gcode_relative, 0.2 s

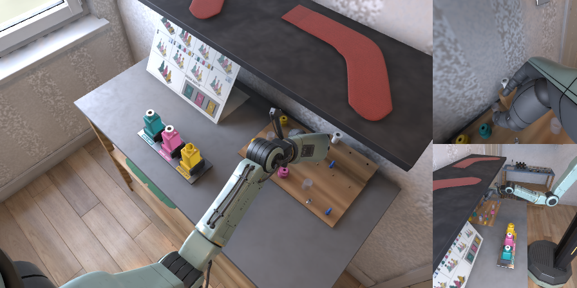R 751 196 148, 54 51 -66, 71 -71 3, 23, tips 20 27 149, 20 85 150, 8 52 90, -13 49 80. Base. Camera 237 -91 888, 30 46 -83, 83 -56 -1

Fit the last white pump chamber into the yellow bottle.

G91 G1 X38.9 Y-30.3 Z-2.8 A0.4 B-0.6 C-2.1 S23.0
